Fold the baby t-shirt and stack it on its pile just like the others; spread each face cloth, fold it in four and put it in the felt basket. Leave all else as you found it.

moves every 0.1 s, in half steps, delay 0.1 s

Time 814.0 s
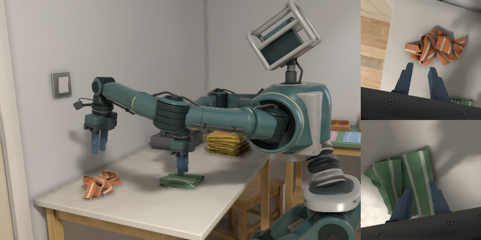C511 R500610558500600500538500592034e540552622 L431578531482598509544500590030e494540474

R501514502
R504520502
R504520502
R503516503
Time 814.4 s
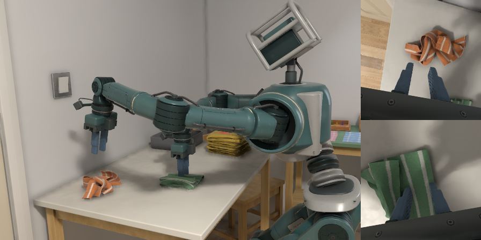C511 R501613558500600500538500592034e540553623 L431578531482598509544500590030e494540474

R503514503
R501512502
R501512502
R501510502
R501508502
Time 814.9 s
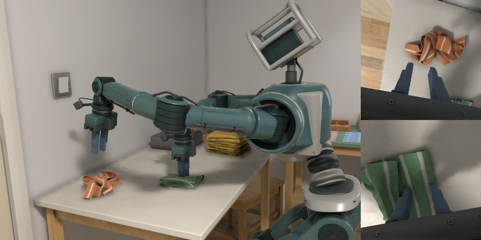C511 R501615559500600501538500592034e540554623 L431578531481598509544500590030e494540474

hold
R501506502
R500506500500500500496
hold
R500506497500500500495
hold
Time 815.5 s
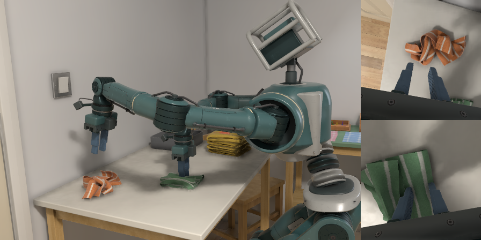C511 R501615559500600501538499592030e540554623 L431578531481598509544500590030e494540474

R499508496499500498495
R499506496
R499506496500500500495
R499506496
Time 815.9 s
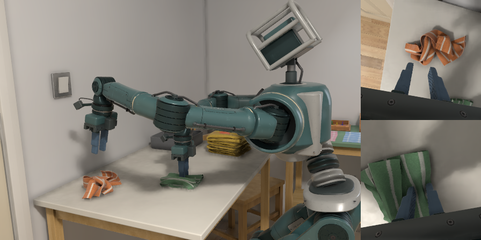C511 R501615558500600501539499592021e540554622 L431578531481598509544500590030e494540474

R499508496500500500495
R499506496
R499506496499500498494
R499506496499500498494
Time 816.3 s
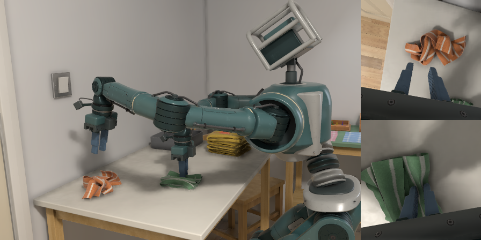C511 R501615558500600501539499592012e540554622 L431578531481598509544500590030e494540474

R500508497500500500500
hold
hold
R500506500500500500490
